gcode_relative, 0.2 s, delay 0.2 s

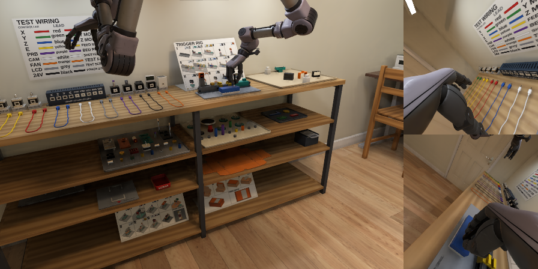R 297 -356 920, 0 0 -100, 22 98 0, 10, tips 16 33 124, 22 60 126, 5 56 124, -12 43 56, -28 40 51. L 472 334 1141, 12 23 -97, -62 -74 -25, 96, tips 15 12 123, 26 -105 124, 5 -106 125, -16 -106 122, -40 -102 103. Base. Camera -772 635 1236, 75 -53 -39, -59 -80 -5

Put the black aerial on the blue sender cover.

T1 G91 G1 X2.5 Y0.0 Z-1.6 A1.0 B0.7 C0.0 S0.0
T1 M100 (thumb) 0.1 1.7 -0.9
T1 M100 (index) 0.0 -1.0 -0.9
